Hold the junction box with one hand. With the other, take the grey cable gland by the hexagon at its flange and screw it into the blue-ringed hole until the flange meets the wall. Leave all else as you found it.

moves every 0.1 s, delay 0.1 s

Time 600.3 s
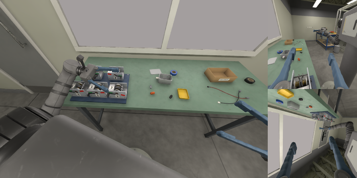C551 R587579285431507572433531432124e598628183 L475587339595507471470516406124e391615284

hold
R500499501498500501500 L502498501499498501500
R501497502494500504460 L505496503498496503472
R502494505486501508460 L510491506495491507500
R503490509477502514460 L516486510492486511500
R503487513468504518460 L523481514489481515500
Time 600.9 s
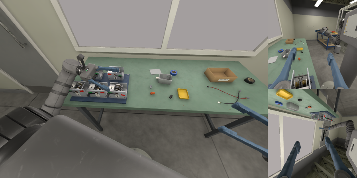C551 R588579285430508571432525431084e600627184 L477586339596509474473513405108e391616284

R504485516462506522460e544479522 L528478518487477517500
R504485517458508524500e547475526 L530477520486475518500
R504487518455510525500e547471528 L531477522487475518500
R504489520454512525500e546467528 L531479522488476516500
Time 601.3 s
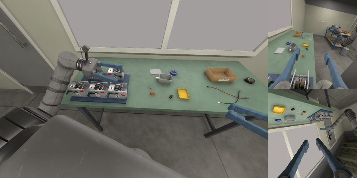C551 R589574290431521569428483433028e614621190 L485580345597525493494497400096e390613289

R504491521454514524500e544465529 L531482523489478515500e500467549
R503493521455516523500 L530485523490481514500e504464551
R502495520457518521500 L529488522491483513500e508462552
R501497521457520520500 L528490523493485512500e513463550
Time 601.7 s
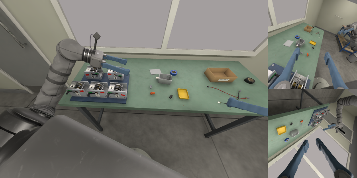C550 R592572294432537564432437464028e630611197 L497575350590542511519485403096e392604302

R501499521458521519500 L528492523494487511500
R500501523458523518500 L529495524494489511500
R500503523458525516500e520467538 L529497525495491510500
R499505524458527515500 L530500525496492509500
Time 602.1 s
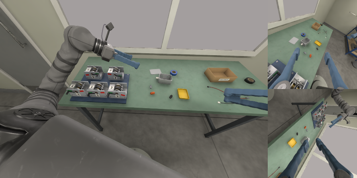C551 R590571303436552557445417513028e638598209 L504572359581555520536481409096e394592319

R499507524459528514500 L529502526497494508500
R498509525460530513500 L530505526498496507500
R498510526461532511500 L530507526498498506500
R497512526461533509500e499479549 L530509526499500506500
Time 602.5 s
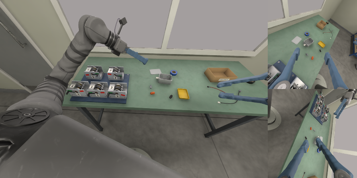C551 R589573311442566547469428563028e642589223 L513572367574563523544481412096e405585331

R497514527462535507500 L530511527499502505500
R495516528463536506500 L530513528501504504500
R495518529464538504500 L531515528501506503500
R494520529465539502500 L531517529502508502500
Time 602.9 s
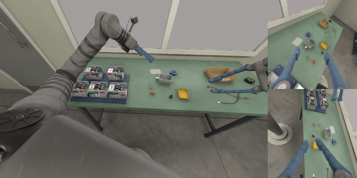C551 R588577319451580535504461592028e642582239 L523575375570568521544482412096e415582338

R494522529466540500500 L531519529503509501500e533504509
R493524530467541498500e487473543 L531522530503511500500
R493525531469542496500e487468541 L531524530504513500500
R493526531471543494500e486464539 L531526530505514499500
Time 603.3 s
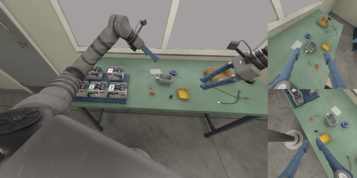C551 R586584329462590521545498589028e637575254 L533580385571569516535485408096e425582341

R494527530473542492500e483466539 L530527530505515499500
R493529530475542490500e477470540 L529529529505517498500
R493530531476543488500e471473543 L529530530506519498500
R492531531478542487500e465479544 L528531530506520497500
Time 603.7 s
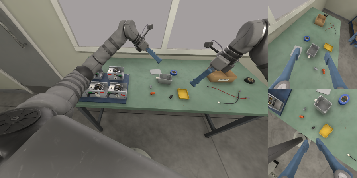C550 R587594336475597505580518557028e635565264 L545590392573568506519489402096e439583342

R492530530480540486500 L527532529507520497500
R492529527483536486500 L525532527506519497500
R493526525486532486500e460488535 L522532524506518497500
R494521520489526488500 L518533519505515498500
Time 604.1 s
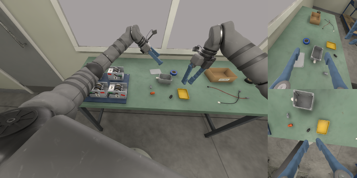C551 R581602348488599489598513512028e620558281 L551599403575566494497495400096e450578346

R496516515493519490500 L513533514504511498500
R497510510496512494500 L508530508503507499500
L504524505
L502516502
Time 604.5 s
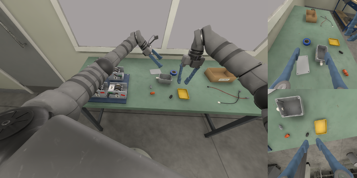C551 R580608354496598480599501487028e610555289 L556609409575564485482499402096e465572346

R499500500500501499500
R500500500
hold
R500500500
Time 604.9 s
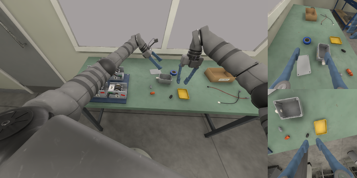C551 R579609354497598480599500484028e609555289 L556613409575564485481500402096e467572346

hold
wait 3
L499502497
L498504492500500501500
L495507483500500502500
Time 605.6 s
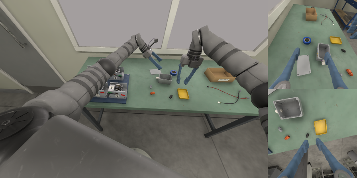C551 R579609354497598480599500484028e609555289 L556613409575564485481500402096e466573346

L493511474501500503500
L491514467501500503500
L491516463501500503500
L494517465500501503500
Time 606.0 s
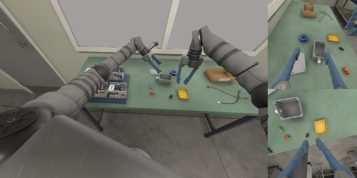C551 R579609354497598480599500484028e609555289 L554617401573567486481500402096e457581344

L497519469500501503500e482524490
L503521478
L508523486
L512524493
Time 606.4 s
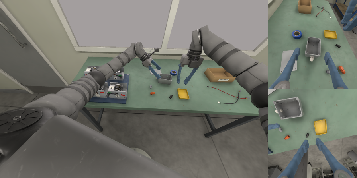C551 R579609354497598480599500484028e609555289 L554623391571569486481500402096e450590341

L514525496
L514525497
L514524497
L512520497
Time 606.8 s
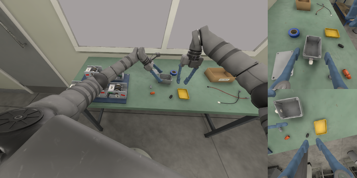C551 R579609354497598480599500484028e609555289 L558630390571569486480500402096e453592340

L509515498
hold
L502505500
hold
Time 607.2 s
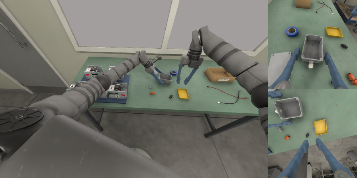C551 R579609354497598480599500484028e609555289 L561635389571569486480500402096e457594338

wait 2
L500499500500500500460
L500499500500500500460
L500499500500500500460
L500500500
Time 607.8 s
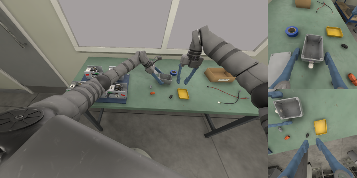C551 R579609354497598480599500484028e609555289 L561635389571569486481500402096e457594338

L500500500500500500460
L500500500500500500460
L500500500500500500490
L500500500500500500490
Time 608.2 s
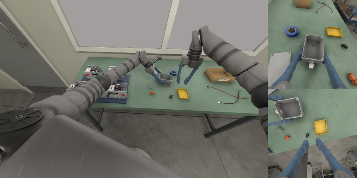C551 R579609354497598480599500484028e609555289 L561635389571569486481500402069e457594338

L500500500500500500490
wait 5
L500496500
L500491500
R499500500 L500482500
R498500500 L497475499499501501500
R493502502 L490468497497503505500
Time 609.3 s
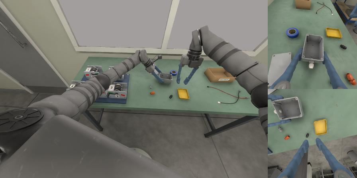C551 R579609354497598480599500484028e609555289 L561632389571569486481500402069e456593339

R487505504 L480466494495506510500
R477509508 L465469490491510516500
R469512510 L452472486488513521500
R462515513 L440475484486516523500
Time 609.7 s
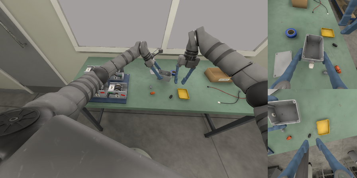C551 R575611356497598479599500484028e606556291 L554622387561576478475492404069e455585343

R459516514501500500500 L435476483485517522500
R459516514 L434477483486517518500
R459516514 L435477483487516513500e489468508
R458516514 L436477483488516507500
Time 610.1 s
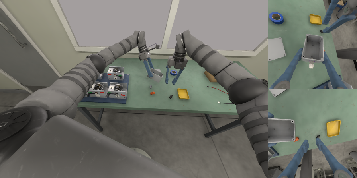C551 R562615360497598480599500484028e596559295 L534615382538582457462471412069e454569348

R457516514 L435477483489515502500
R456516515 L434477483490515496500
R457517514501500500500 L435477482491514491500
R459518514 L439478483492513486500
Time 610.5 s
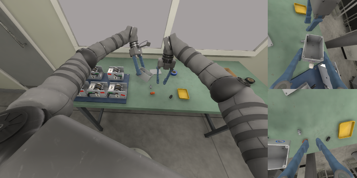C551 R548621364497598480599500484028e583561300 L514608377528577443449462423069e444563349

R463520512 L445481485494511485500
R471520510 L457485488495508486500
R480519507 L469489492497505489500
R489516504 L483494495
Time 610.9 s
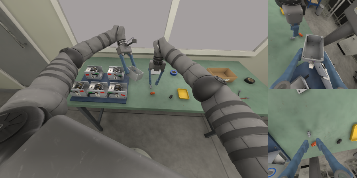C551 R537627368497598480599500484028e569562302 L497602372533569435436466431069e428561347

R495512502 L492497497499502497500
R498508501501500500500 L497499499499501499500
hold
hold
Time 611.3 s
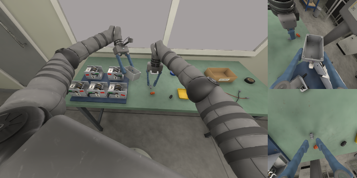C551 R535631369497598480599500484028e564564302 L494601371534566434433468433069e424561346

R500500500
hold
hold
hold
hold
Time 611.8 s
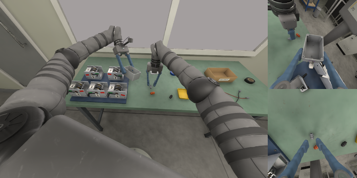C551 R535631369497598481599500484028e564564302 L494601371534566434433468433069e424561346

hold
R500504500500499500500
R500508500
R500514501
R500517501
R500518501
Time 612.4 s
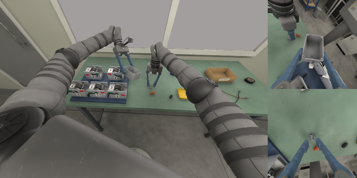C551 R535633369497598481599500485028e563565302 L494601371534566434433468433069e424561346

R499517500
R500513500
R500510500
hold
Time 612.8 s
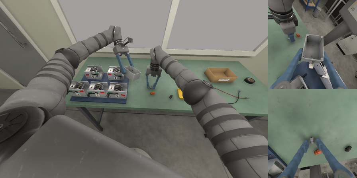C551 R535639369497598481599500485028e561567302 L494601371534566434433468433069e424561346

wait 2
R500501500500499500490
R500501500500499500490
R500501500500500500490
hold
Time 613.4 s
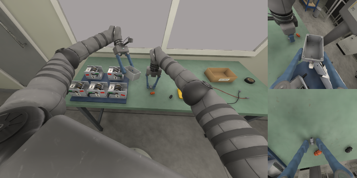C550 R538640367497598481599500485028e563569300 L497602369534566433433468433069e426562345

R500501500500500500484
hold
hold
hold
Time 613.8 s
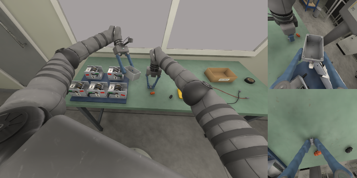C551 R535640369497598481599500486016e561568302 L494601371534566434433468433069e424561346

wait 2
R500496500
R500491500
R500482501
R501475501501498500500 L501500500
R505469504504493502500 L504501499
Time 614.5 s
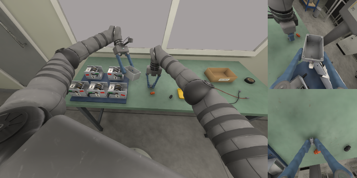C551 R535636369497598481599500486016e562567302 L494601371534566434433468433069e424561346

R510466508508486503500 L508502497
R516469514514476505500 L514504495500500499500
R521473518519468506500 L519506493
R524478520523460506500 L523508491500499498500
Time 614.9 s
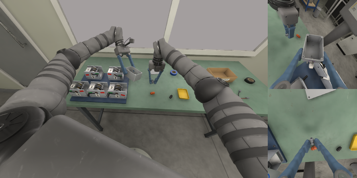C551 R538626372497599491600504503016e571564302 L497602370535566434433468433069e425562346

R526482519525457505500 L525508490500499498500
R524485516526456504500 L525508490
R522487512526457502500 L525508491500500498500e512516500
R520489508527457501500 L525508491500500498500
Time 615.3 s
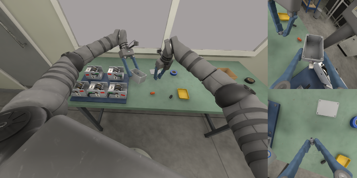C551 R546620378490598515587501549016e590566297 L505604367536566434433469433069e427566346

R518489504529456499500 L525509491499499498500
R516491500530456498500 L526508490499499498500
R514492497531457496500 L526509490500499498500
R512495493532460495500 L526508490500500498500
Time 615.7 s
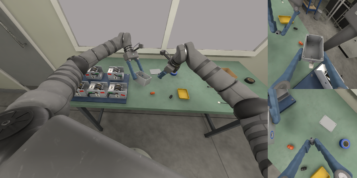C551 R552617379478590537555480581016e607573287 L513607364538565434432470433069e431571346

R510496489532462494500 L525508491500499498500
R508498484533464494500 L525508491
R506499481535465493500 L525508491500499498500
R503501477536467492500 L525508491
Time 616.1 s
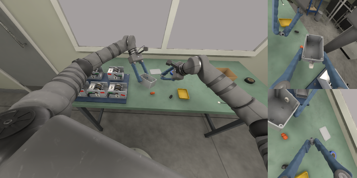C551 R555616376464576555516447583016e620582273 L521610361539564434432472432069e435574346

R500501475535470492500 L523508491500500498500
R494501475529476494500 L519506493
R489501478522482496500e512515466 L514505495
R484501483514489497500 L509503497
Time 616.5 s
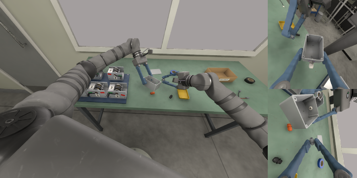C551 R555616368450557565487421560016e628592256 L528612359540563434432473432069e440577346

R483501487
R484500491
R489500495
R493500497
